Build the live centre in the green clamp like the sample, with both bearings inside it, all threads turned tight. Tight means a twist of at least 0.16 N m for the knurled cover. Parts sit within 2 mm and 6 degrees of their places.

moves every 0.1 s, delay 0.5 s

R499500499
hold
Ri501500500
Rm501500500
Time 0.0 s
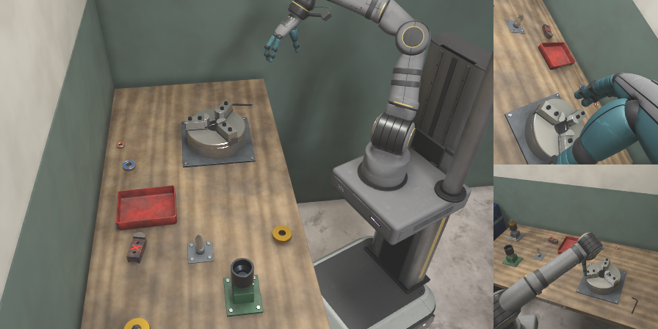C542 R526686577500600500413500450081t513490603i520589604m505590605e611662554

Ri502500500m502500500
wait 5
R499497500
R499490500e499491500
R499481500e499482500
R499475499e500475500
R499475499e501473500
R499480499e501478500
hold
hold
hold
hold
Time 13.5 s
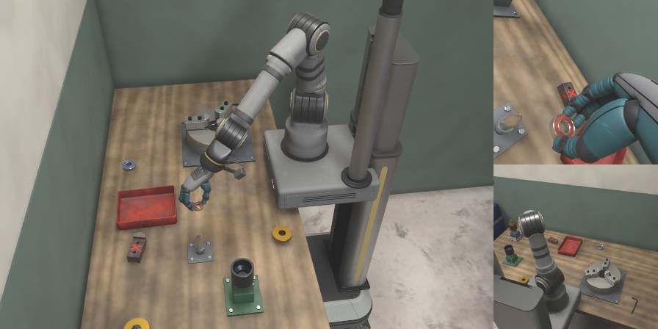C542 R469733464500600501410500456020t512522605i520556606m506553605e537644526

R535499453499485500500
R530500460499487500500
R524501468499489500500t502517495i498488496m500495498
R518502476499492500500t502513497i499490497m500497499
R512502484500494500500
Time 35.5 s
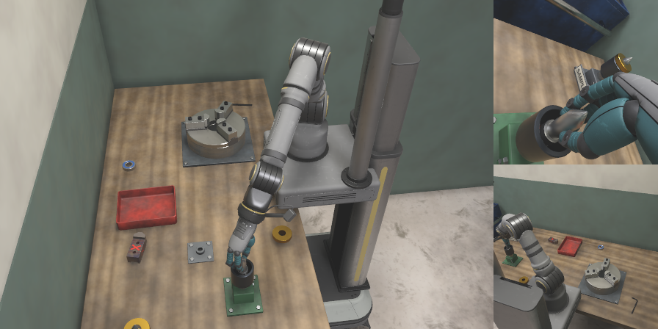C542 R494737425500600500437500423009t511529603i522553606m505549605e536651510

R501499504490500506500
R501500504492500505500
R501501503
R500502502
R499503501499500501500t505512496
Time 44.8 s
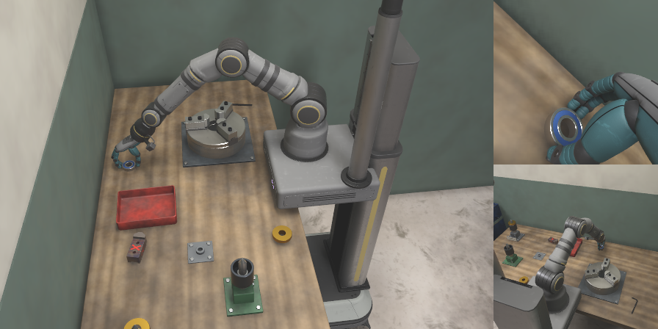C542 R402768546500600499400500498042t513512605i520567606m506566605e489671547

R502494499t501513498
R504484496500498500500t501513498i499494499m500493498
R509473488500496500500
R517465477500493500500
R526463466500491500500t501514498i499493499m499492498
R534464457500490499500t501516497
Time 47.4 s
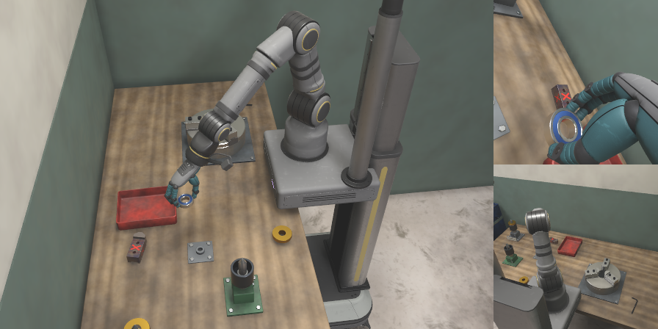C542 R461733469500600500416500446037t513514605i520563605m506564605e531644530

R542492446499489500500
R540493449499490500500
R535494455500491500500
R530495462500492499500
R523497471500494499500
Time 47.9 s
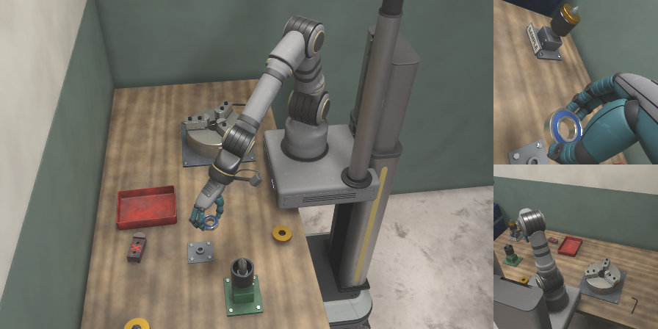C542 R478729446500600500426500433037t513514605i520563605m506564605e533645524

R517499479499496500500
R511501486499497500500
Rt500517497i500492499
hold
R500499500
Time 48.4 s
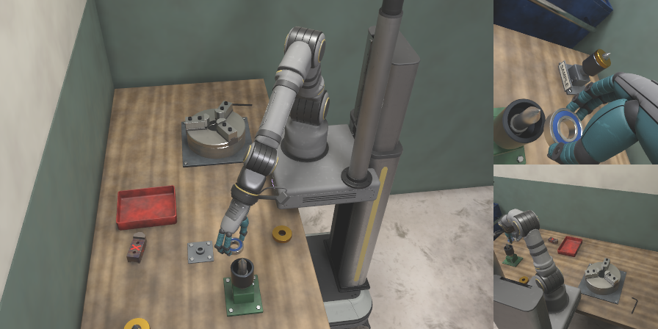C542 R492727428500600500434501425037t513514605i520563605m506564605e533648516

hold
hold
hold
hold
R498499502
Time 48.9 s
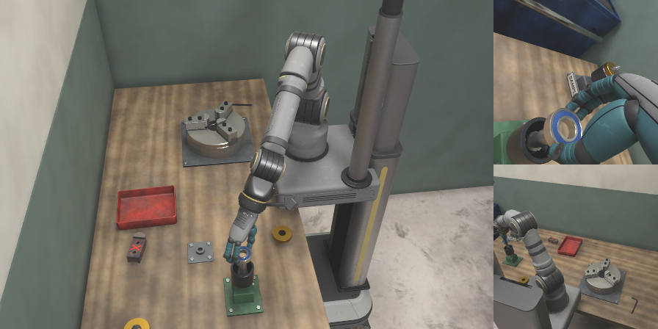C542 R495727424500600500436500423037t512514604i521563605m506564605e533649514

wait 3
R500506501
R500513501t502517497
R500519501
R499520502
R500519502
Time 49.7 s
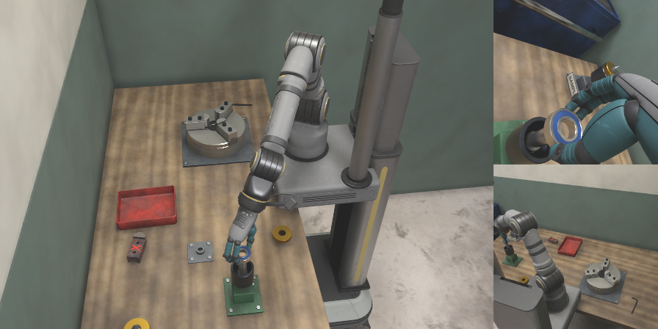C542 R495727424500600500436500423037t512514604i521563605m506564605e533649515

R499516501
R499513501
R499510501
hold
hold
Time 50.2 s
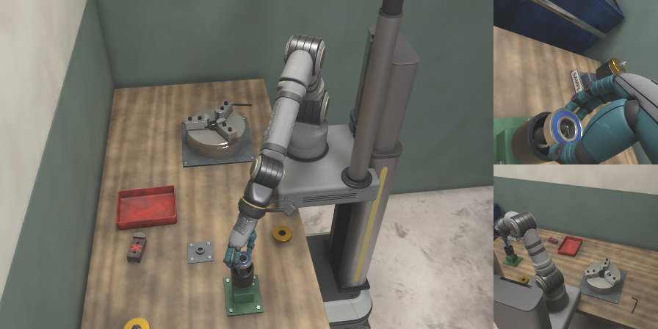C542 R495734424500600500436500423037t513514604i521563606m506564605e533650512

hold
hold
Rt502513498i498494499m500493498
Rt501504500i499498500m500498500
R500498501t500499500i500501500m500501500
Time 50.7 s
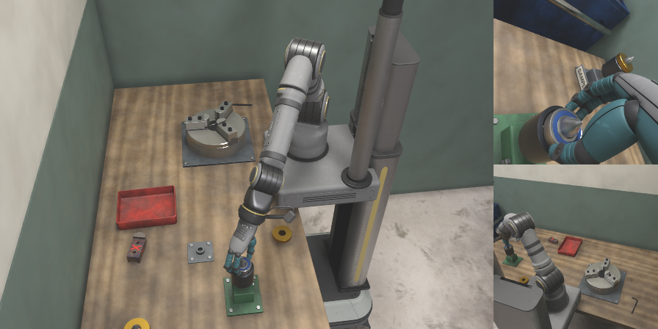C542 R495738424500600500436500423037t513514605i521563606m506564605e533651510

R500497501t499499500i501501500m500501500
R500495501t499498500i501502500m500502500
R499493501t500498500i500502500m500502500
R499487501t500495500i500507500m500506500
R500480502t500490500i499511500m500510500
R503471507500503500500t500489500i499513500m500512500
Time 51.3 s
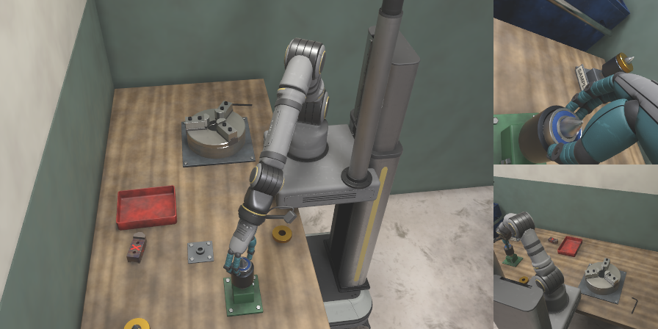C542 R495738424500600500436500423040t513512605i521565606m506565606e533651510

R507467514500507500500
R516477529500513500500i500504499
R524492543500517500500
R529507552500520500500
R531518556500521500500
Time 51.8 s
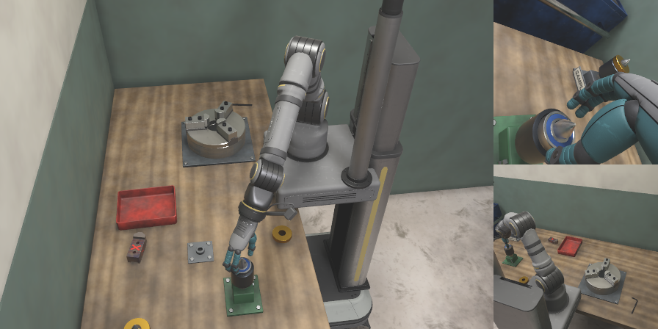C542 R495733424500600500436500423056t513505605i521574606m506573606e533650513

R531525556500522500500
R531530555500522500500
R530534554501522500500
R528536552501521500500
R526537547501520500500
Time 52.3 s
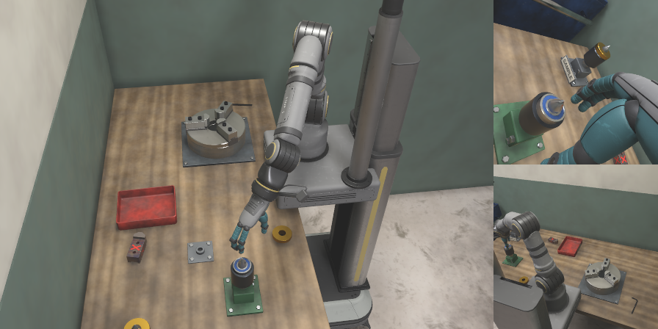C542 R503728438500600499422500437068t513499605i520580605m506579606e540644526

R523536542500519500500
R518533534500516500500
R514530527500513500500
R509525518501510499500
R505520511501508499500
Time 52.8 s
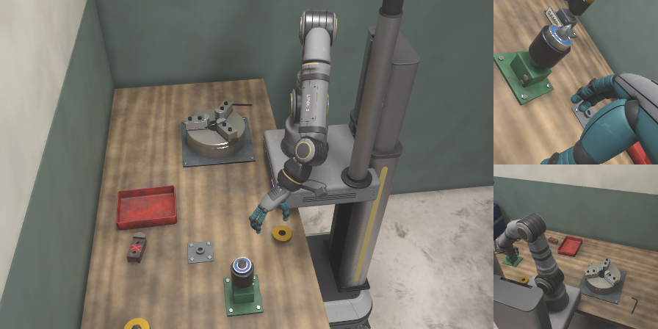C542 R516740459500600499407500463068t513499605i520580605m506579606e543643532

R502513506
hold
hold
hold
hold
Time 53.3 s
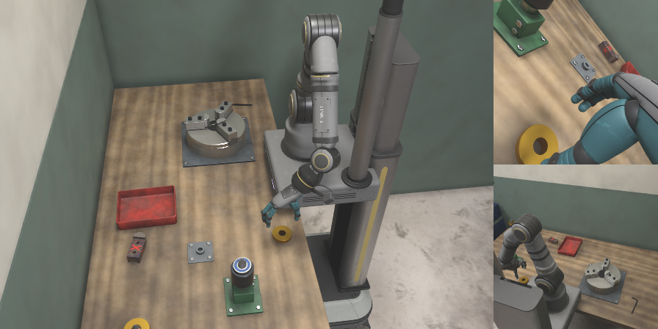C542 R522753471500600499402500482068t513499605i520580605m506579606e544644526

R497490498500497500500
R495479493500493500500
R489468484499489500500
R483462474499486500500
R476459464500483500500
R472459457500481500500
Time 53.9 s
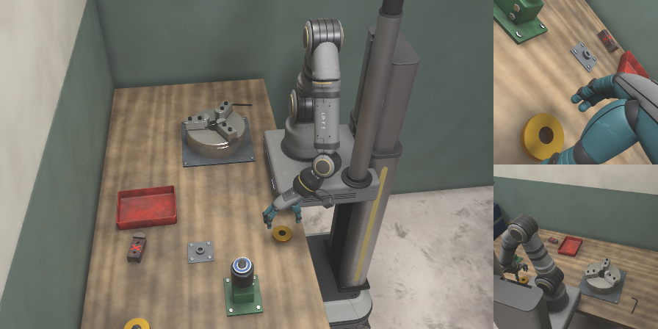C542 R523755472500600500401500485068t513499605i520580605m506579606e545644525

R469461452500480500500
R467464449499479500500
R466468446499479501500
R465471445499479501500
R465475444499479501500
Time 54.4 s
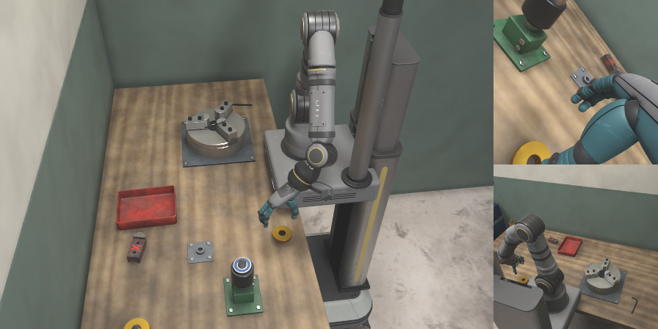C542 R517742462500600500405500468068t513499605i520580605m506579606e543643532

R465481444499480500500e487512464
R468494449499481500500
R472507457499483500500
R481520472
R490529486499494500500
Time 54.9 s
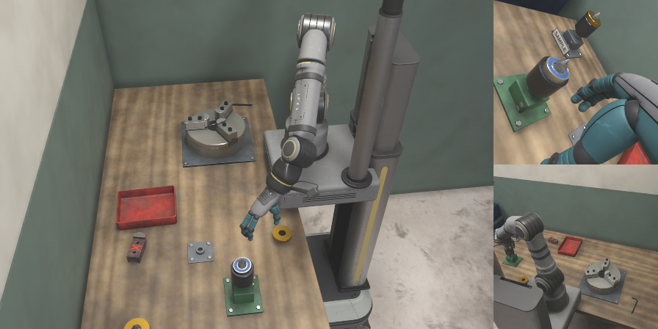C542 R505729441501600500418501443068t513499605i520580605m506579606e539645524

R497529496
R499524500
R498515499
R497508497
R496503497
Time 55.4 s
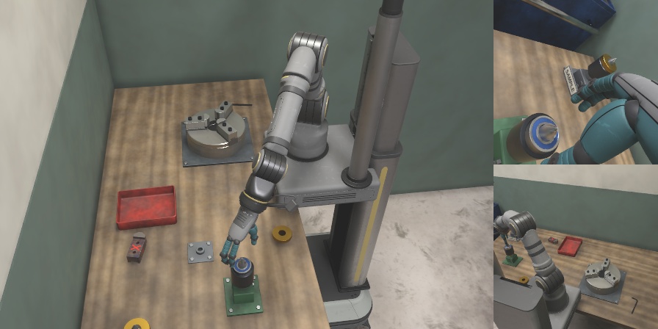C542 R494730423501600500433501426068t513499605i520580605m506579606e533650511

R496501497
hold
R499501500
R501500502
R502499504
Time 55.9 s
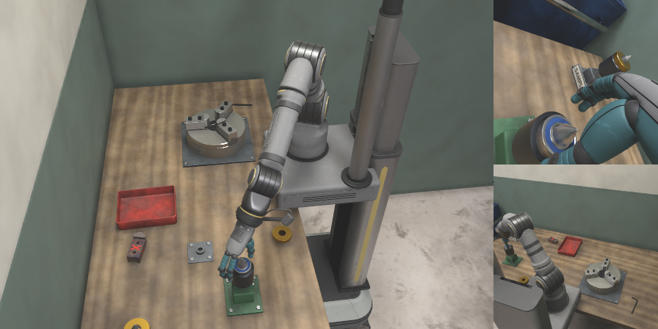C542 R493737422501600500434500425068t513499605i520580605m506579606e533653508

R502498504
hold
R500499502
hold
hold
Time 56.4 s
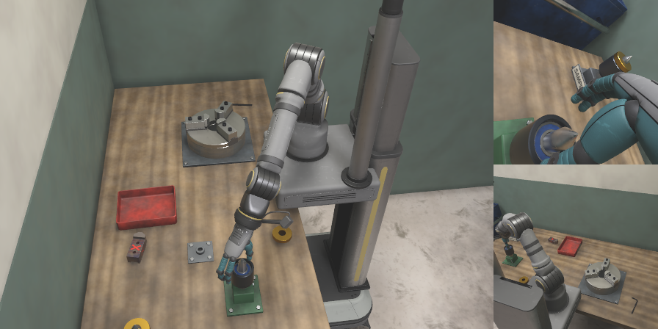C542 R492738422501600500434500425068t513499605i520580605m506579606e533653508

R500489501
R500477502
R504466508500503500500
R509463518500508500500
R519475533500513500500
R527491546500517500500
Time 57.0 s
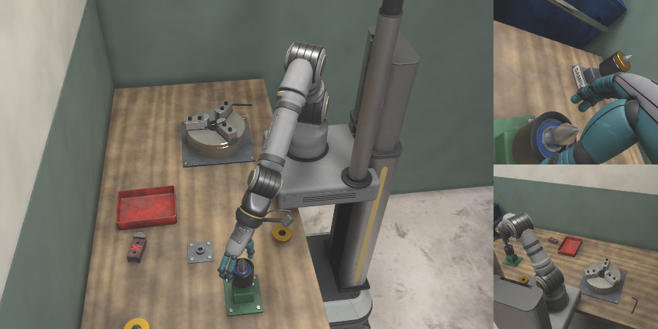C542 R493737422501600500434500425068t513499605i520580605m506579606e533652508

R531508554500519500500
R532519557500520500500
R532526556500520500500
R532530556501520500500
R531533555501520500500
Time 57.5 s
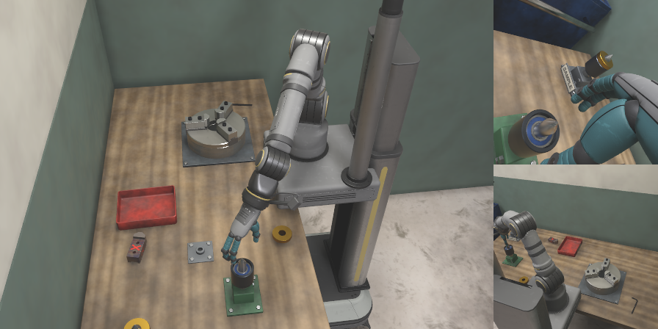C542 R498726431500600499426500433068t513499605i520580605m506579606e538646519

R530536553501520500500
R527537549501519500500
R524536543501518500500
R519533535500515500500
R515530528500513500500
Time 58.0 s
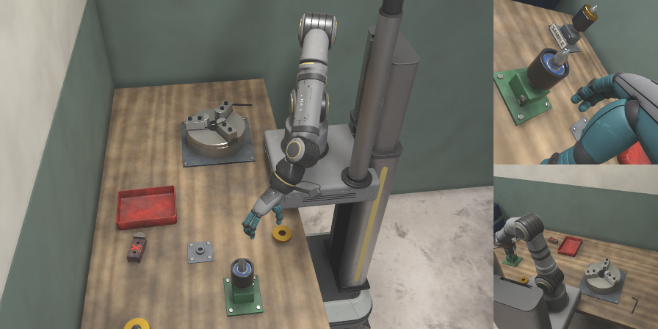C542 R511736453500600499410500456068t513499605i520580605m506579606e542643530

R509525519500510500500
R505521512501507500500
R503513506
R501507503
R500502502500501499500
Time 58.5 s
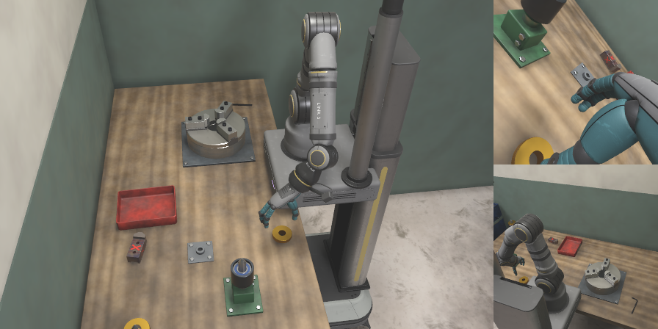C542 R521750469500600499402499478068t513499605i520580605m506579606e544643529

hold
hold
hold
R499508501
R499517500
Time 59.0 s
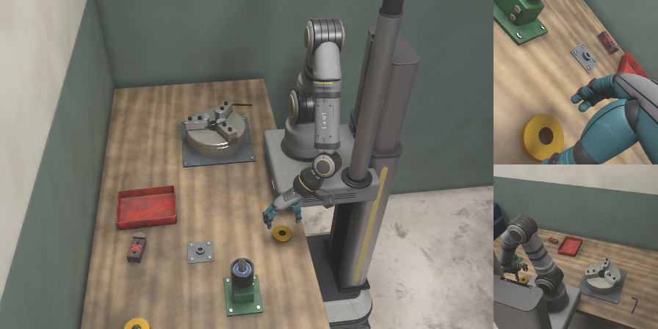C542 R523755472500600500401500484068t513499605i520580605m506579606e545645524

R499524500
R499527500
R499524501
R499519501
R499511501
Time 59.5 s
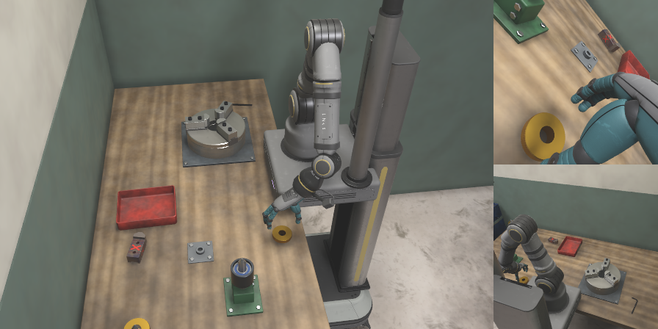C542 R523758472500600500401500485068t513499605i520580605m506579606e546645522

hold
R499502501
hold
hold
hold
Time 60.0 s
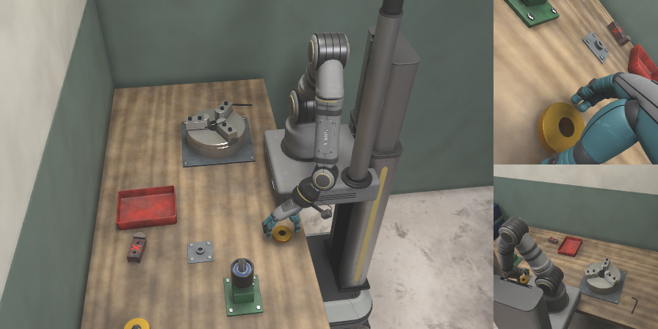C542 R523766472500600500401500485068t513499605i520580605m506579606e547649513

Rt500504500i500493501m500496500
hold
Rt500504500m500496500
Rt500504500i500496500m500495500
Rt500504500m500495500
Ri500497500m500495500
Rt500504500i500502500m500495500
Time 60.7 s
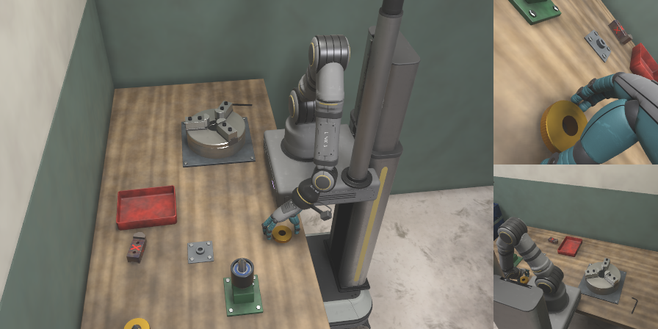C542 R523767472500600500401500485064t513500605i520577605m506578606e547649512

Rt500504500m500500499
hold
Ri499499500m500497499
Rt500511499i499494500m500492499
Rt501519497i499490499m499488498
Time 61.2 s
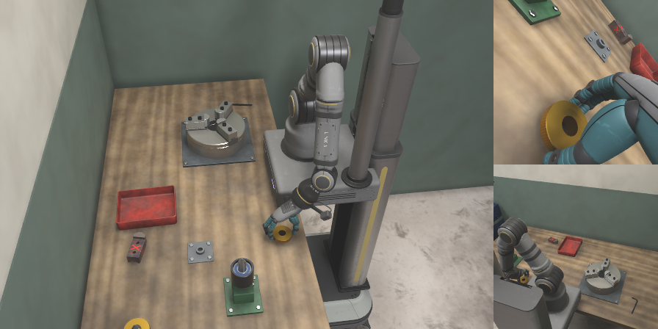C542 R523767472500600500401500485053t513507605i520572606m506571606e547649512

R499494500500499500500t501521497i499490499m499488498
R498485498500496500500t501522496i499489499m500486497
R494473492500493500500t501522496
R489463485500490500500
R484455476500487500500
R480452469499484500500
R477452463499483500500
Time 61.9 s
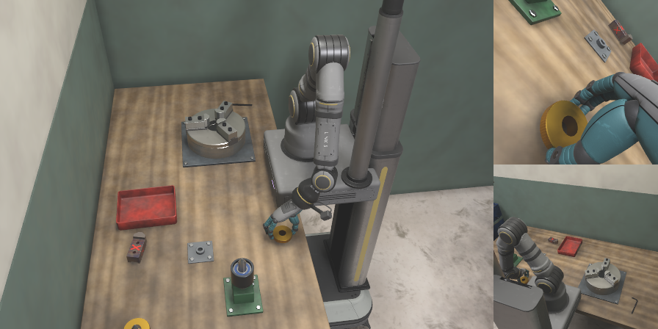C542 R523767471500600500401500484048t513509605i520571605m505570605e547649514

R475453459499482500500
R473455457500482501500
R472457455500482501500
R471459454500482501500
R470461453499482500500
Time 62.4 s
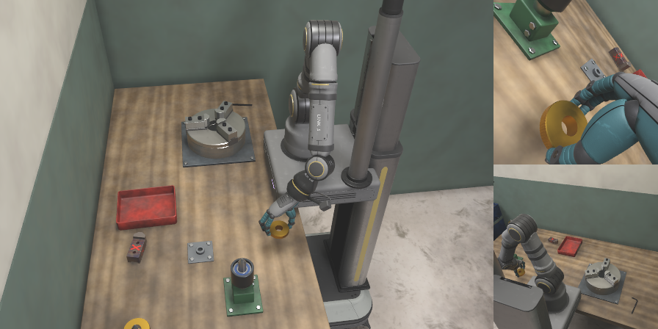C542 R518751463501600500405500468048t513509604i520570605m506570605e543644526

R471465454499483500500
R472469456499484500500
R475476460499485501500
R478484465499487501500
R482493473499490500500
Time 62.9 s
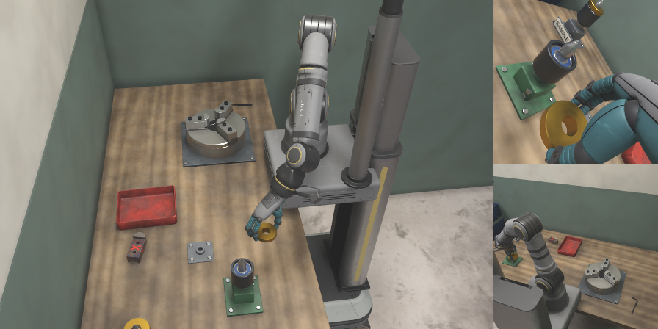C542 R507734445500600500416500446048t513509604i520570605m506570605e540644525

R487501482499493500500
R492504490499495500500
hold
hold
hold
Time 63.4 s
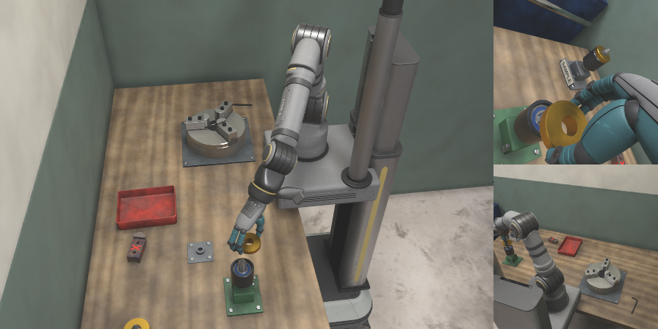C542 R497725428500600500429500430048t513509604i520570605m506570605e536647517

hold
R500506501
R501513501
R501519501
R501521501
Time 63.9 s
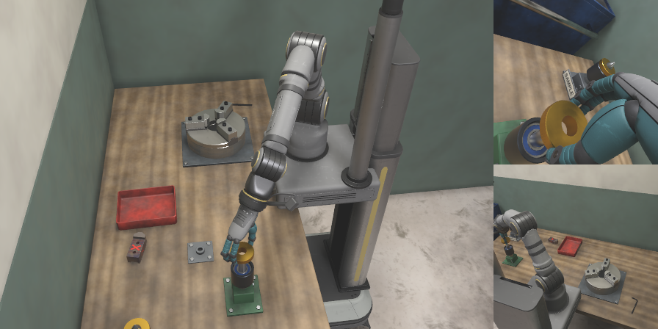C542 R494726424500600499433500426048t513509604i520570605m506570605e534649515

R500520502
R500517502e504505491
R500513501
R500509501500501500500
R500505501500510500500
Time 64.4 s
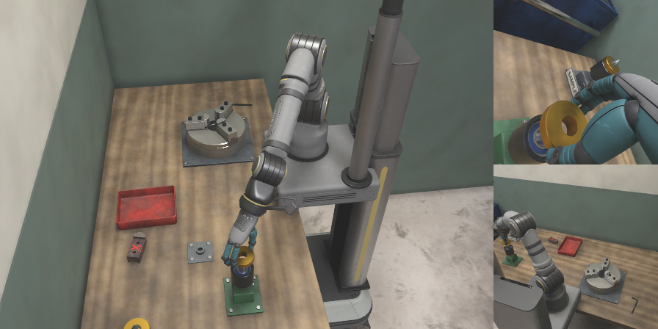C542 R495731424500600499432500426048t513509604i520570605m506570605e534650513

R499502501500521500500
R501500501500536500500
R500500501500549500500
R500499501500561500500
R500499501500569501500
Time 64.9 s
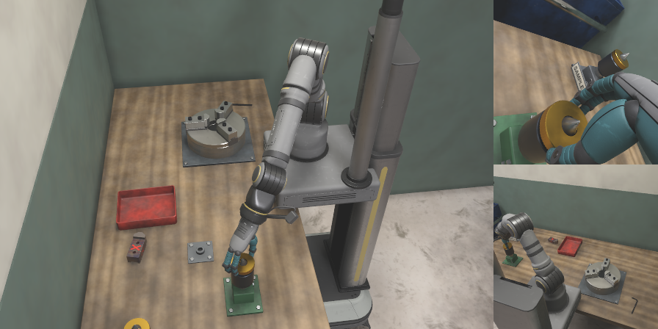C542 R495737424500600499431500428048t512510604i520571605m505570605e535651510

R500499501500572501500
R500499501500570501500
R500499501501562501500
R501500502501552500500
R501500502501535500500t504523496m500487498
